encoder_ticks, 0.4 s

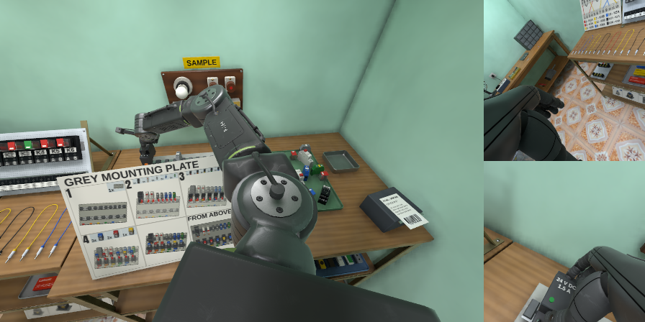R joints 93 61 -120 63 63 -39 100, 621 -564 909, 35 15 -93, 39 -92 0, 26, tips 12 12 104, 12 64 105, 6 38 52, -8 36 47, -18 35 43. L joints 141 61 -123 114 88 -69 52, 508 257 1162, 0 0 -100, -100 0 0, 81, tips 13 10 103, 18 -89 104, 3 -90 105, -11 -90 102, -24 -88 86. Torso joints 728. Base. Head -75 43. Camera 76 -81 1403, 19 -71 -68, -97 -26 0
3102,2745,680,2762,2762,1609,3186,26,12,12,104,12,64,105,6,38,52,-8,36,47,-18,35,43,3651,2738,653,3347,3046,1268,2640,81,13,10,103,18,-89,104,3,-90,105,-11,-90,102,-24,-88,86,728,0,0,2048,1195,2538

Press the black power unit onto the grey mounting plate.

3058,2706,685,2705,2773,1631,3187,11,14,40,97,16,37,97,6,38,52,-8,36,47,-18,35,43,3651,2739,653,3348,3047,1267,2640,81,13,10,103,18,-89,104,3,-90,105,-11,-90,102,-24,-88,86,728,0,0,2048,1195,2538
